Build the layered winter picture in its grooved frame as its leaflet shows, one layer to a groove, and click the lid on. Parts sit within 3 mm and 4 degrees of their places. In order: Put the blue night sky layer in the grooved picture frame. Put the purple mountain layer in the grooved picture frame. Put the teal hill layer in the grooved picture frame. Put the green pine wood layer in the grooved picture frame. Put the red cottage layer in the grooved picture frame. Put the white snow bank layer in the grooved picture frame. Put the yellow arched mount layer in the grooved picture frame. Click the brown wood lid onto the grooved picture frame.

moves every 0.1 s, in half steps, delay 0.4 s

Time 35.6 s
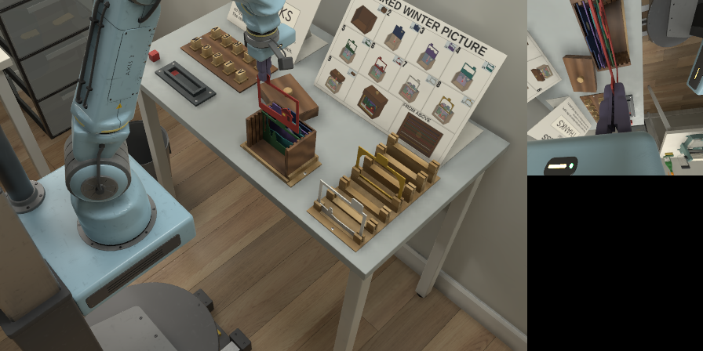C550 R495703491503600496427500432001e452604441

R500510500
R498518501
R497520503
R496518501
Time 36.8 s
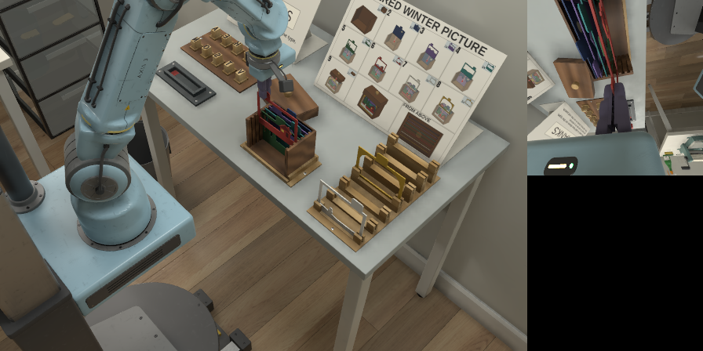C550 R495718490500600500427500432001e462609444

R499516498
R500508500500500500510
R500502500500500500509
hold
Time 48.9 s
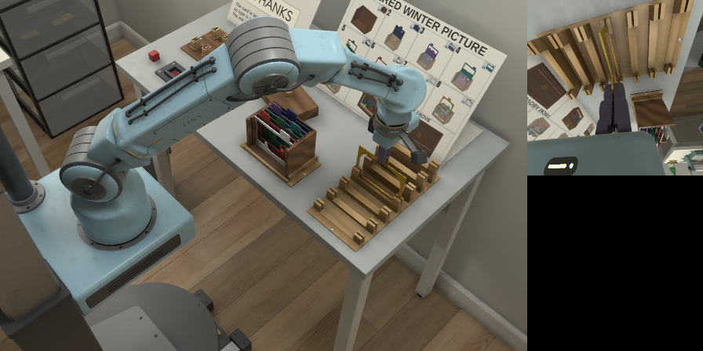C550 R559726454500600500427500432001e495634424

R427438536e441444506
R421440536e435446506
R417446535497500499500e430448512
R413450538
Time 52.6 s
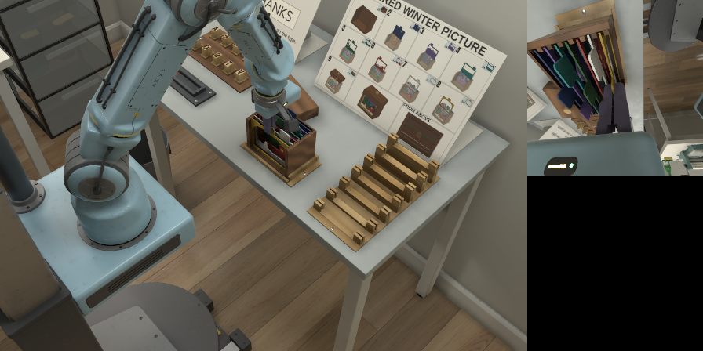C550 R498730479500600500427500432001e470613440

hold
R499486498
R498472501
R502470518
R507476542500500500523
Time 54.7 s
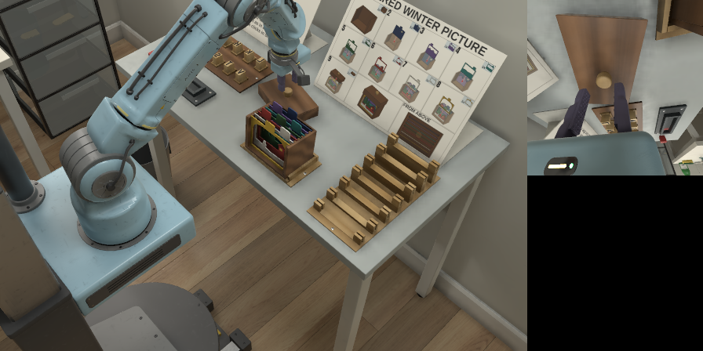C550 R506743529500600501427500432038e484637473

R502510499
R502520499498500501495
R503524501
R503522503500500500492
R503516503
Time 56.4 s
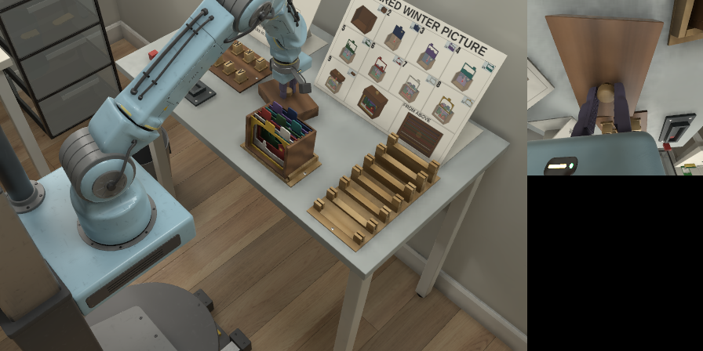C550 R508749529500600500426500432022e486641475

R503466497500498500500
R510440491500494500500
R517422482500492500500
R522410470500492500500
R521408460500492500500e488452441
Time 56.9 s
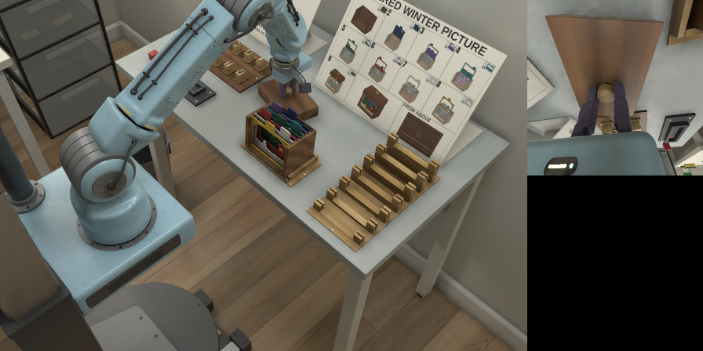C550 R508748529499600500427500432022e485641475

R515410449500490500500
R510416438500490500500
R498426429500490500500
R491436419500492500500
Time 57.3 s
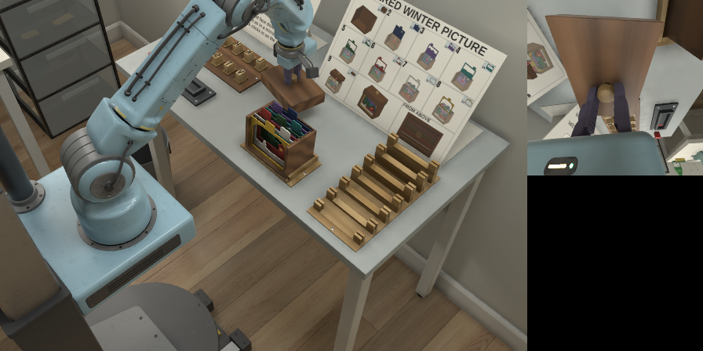C550 R511732525500600500430500428022e483632467

R480454410498492501500
R470474407499490503500
R466496408501490502500
R467514416500492500500
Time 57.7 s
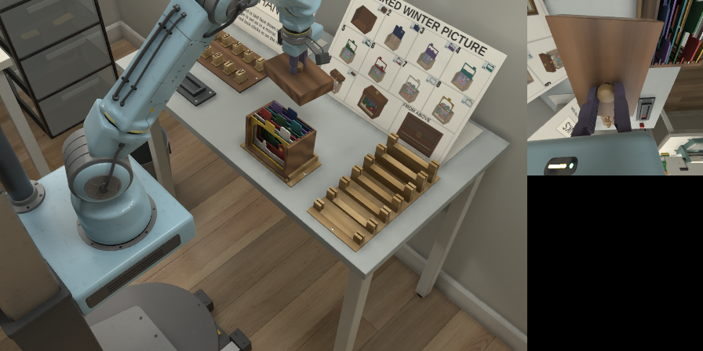C550 R513713510500600500436501423022e474617449

R472526440500492500500
R482530462500490500500
R492528482
R496522495498496501500
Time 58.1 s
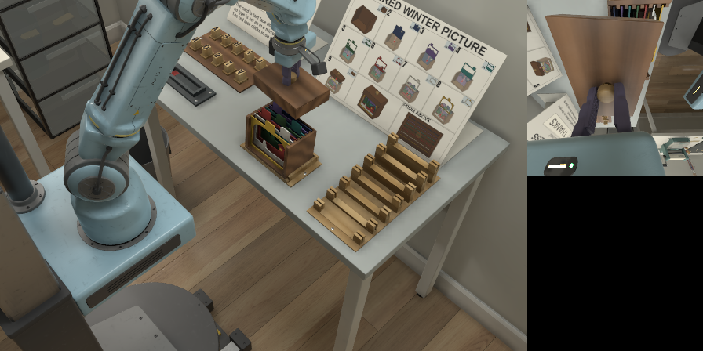C550 R506709490500600500442500419022e465609437

hold
R500502500500500500500
hold
hold
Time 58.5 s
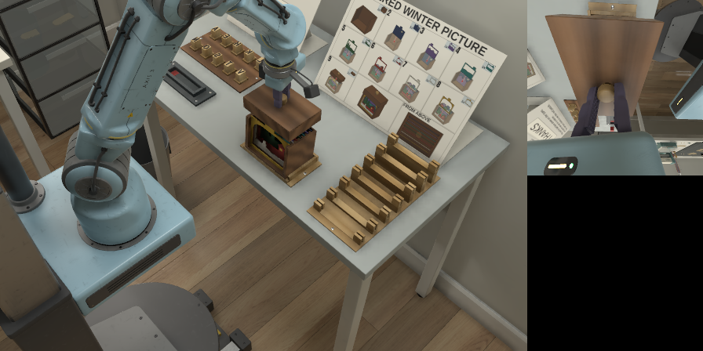C550 R503715483500600500446500416022e466609436

R500514500
R500528500
R500530500
R500522500
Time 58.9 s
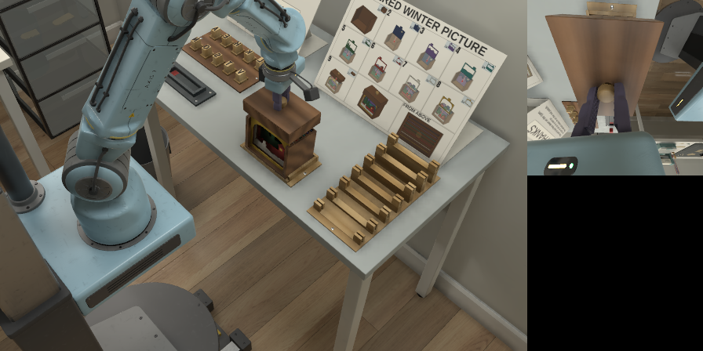C550 R503715483500600500447500415022e466609436

R500516500
R500514500
R500514500
R499516498
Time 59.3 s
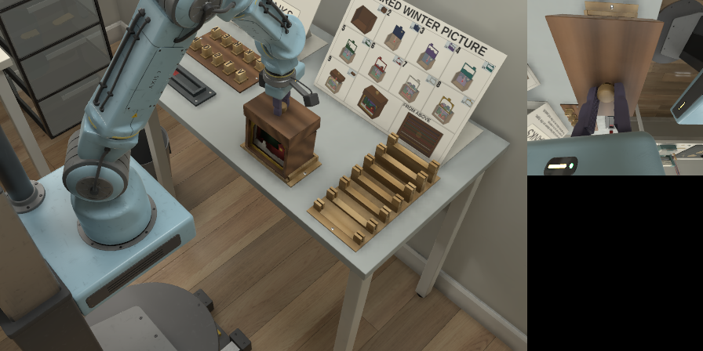C550 R503721483500600500447500415022e469612437

R499518496
R496520495
R496520495
R496518495
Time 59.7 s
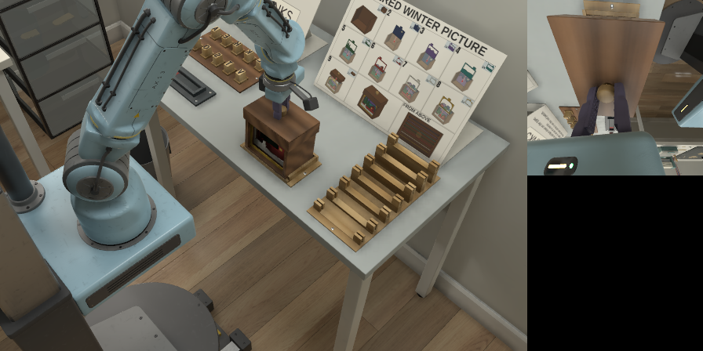C550 R503723483500600500447500415022e470612438

R496512495
R496506495
R496500495
R498494494
R499494498
hold
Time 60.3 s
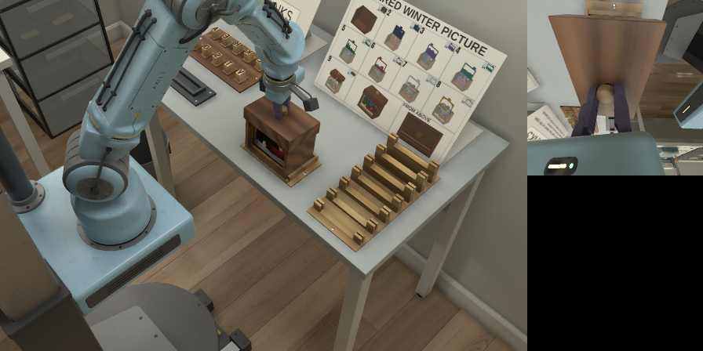C550 R503723484501600501447501415022e471612438

hold
hold
R500494500
R500492500
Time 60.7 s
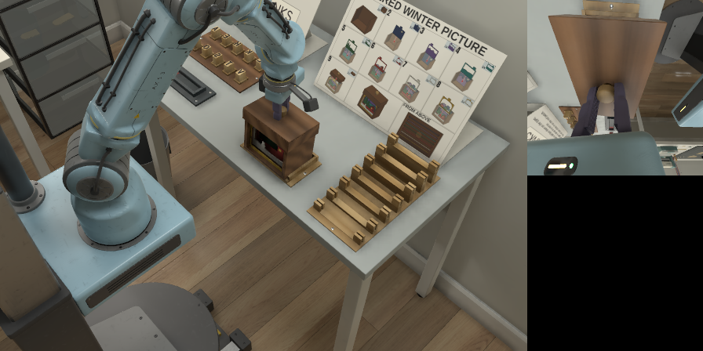C550 R503723483500600500447500415022e470612438

R500492500
R500492500
hold
hold
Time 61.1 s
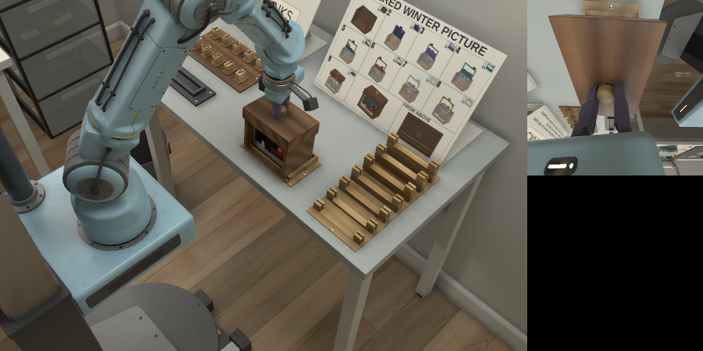C550 R503722483500600500447500415022e470612438

hold
R500498500505500496500
R500498500508500491500
R500498500508500491500
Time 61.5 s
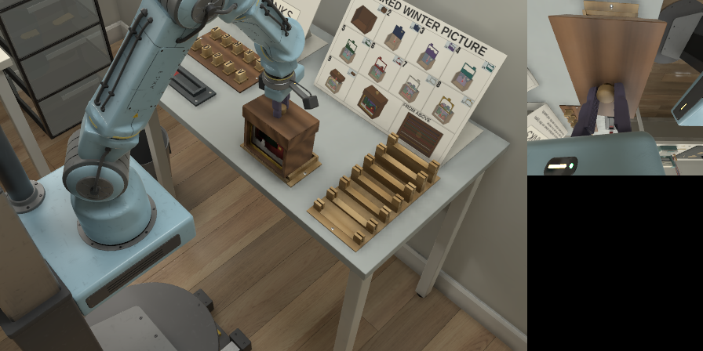C550 R503721483500600500447500415022e469612437

R501500502506500494500
R500502500505502494500
R500504500
R500504500
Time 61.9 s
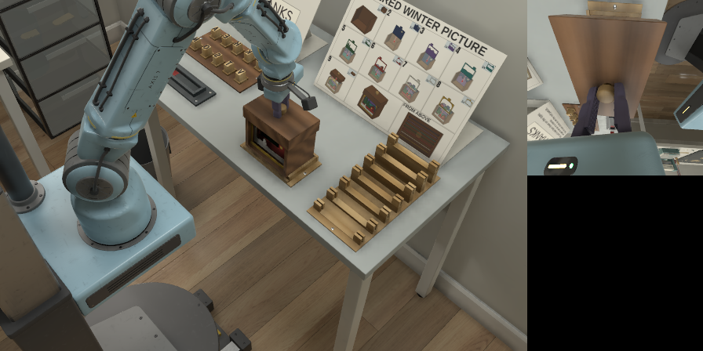C550 R503721483504600504447506415022e468610437

R502506499
R500508500
R501508502
hold
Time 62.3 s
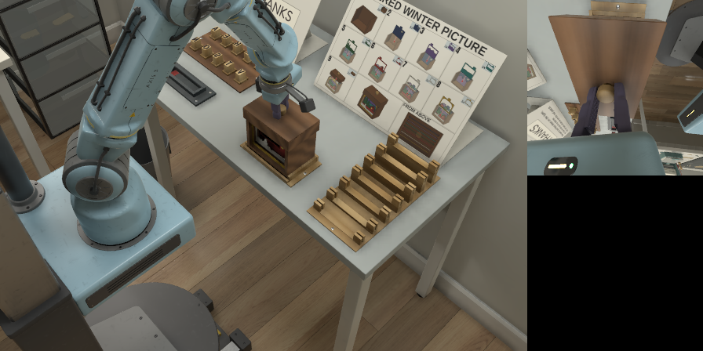C550 R503722483507600506447508416022e467610437

R500500500
hold
hold
R500502500500500500516
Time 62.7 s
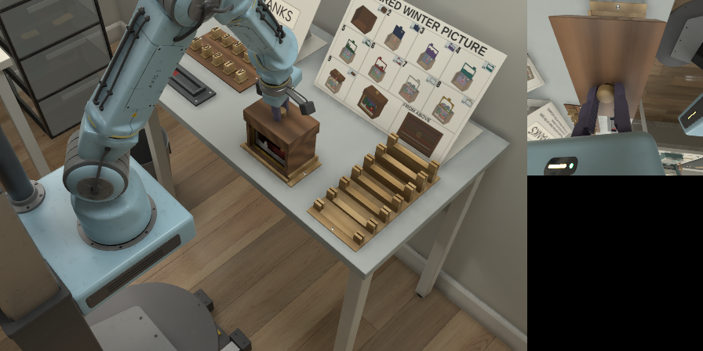C550 R503724483506600506447508416022e468611438

hold
hold
hold
R502500499
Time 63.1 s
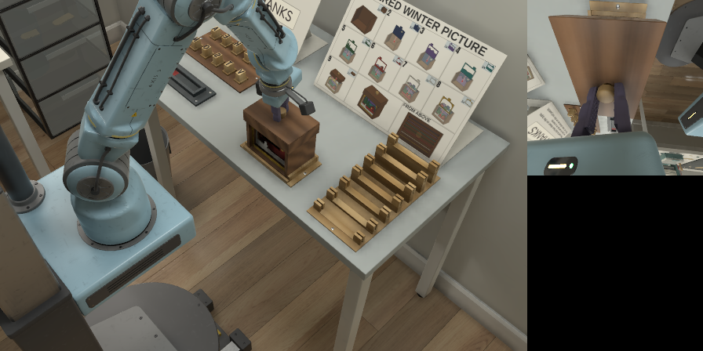C550 R503724483507600506447508416022e468611438

R499490498
R496476495
R494454494
R494438494
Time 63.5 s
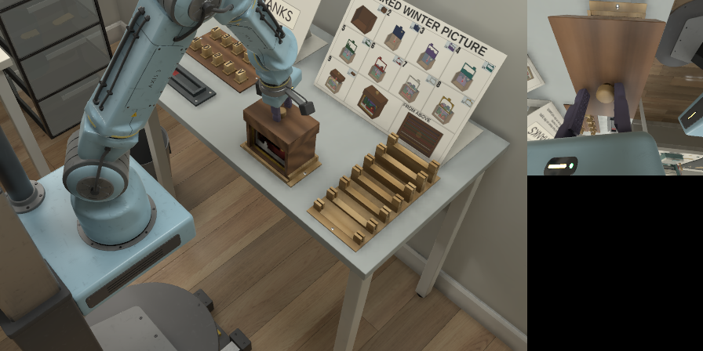C550 R503724483507600506447508416038e468611438

R495422491
R495416491
R495422491
R496436493
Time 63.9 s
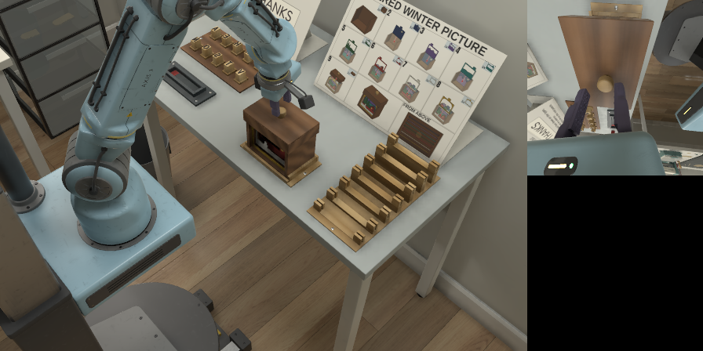C550 R502717482507600506447508416038e464609435

R498456494
R499472496
R499488498
hold
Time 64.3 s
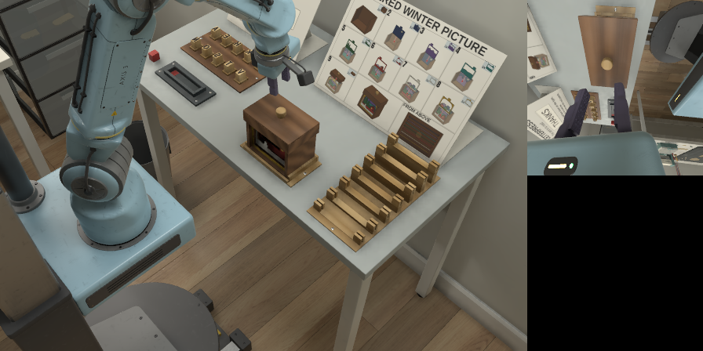C550 R501698480507600506447509416038e449602430

hold
hold
hold
hold
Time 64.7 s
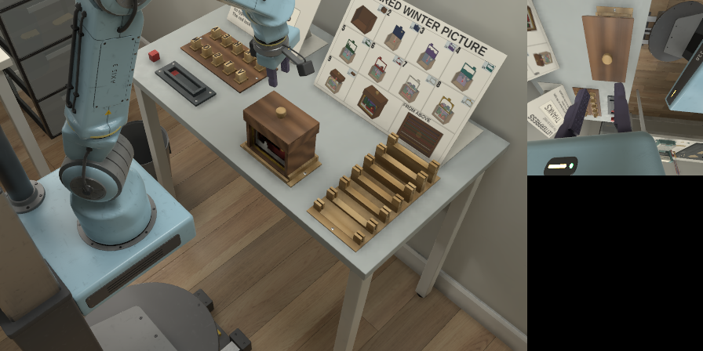C550 R501695479507600506447508416038e446601430

hold
hold
hold
hold
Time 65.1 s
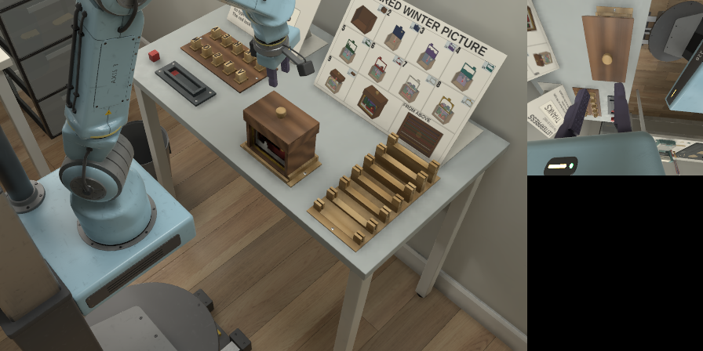C550 R501695479507600506447508416038e446601430

hold
hold
hold
hold
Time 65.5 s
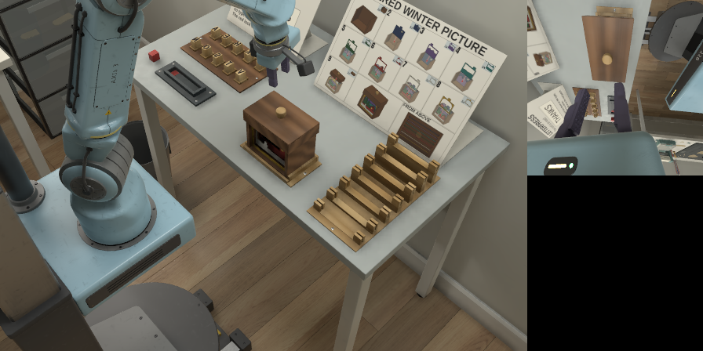C550 R501695479507600506447508416038e446601430

done
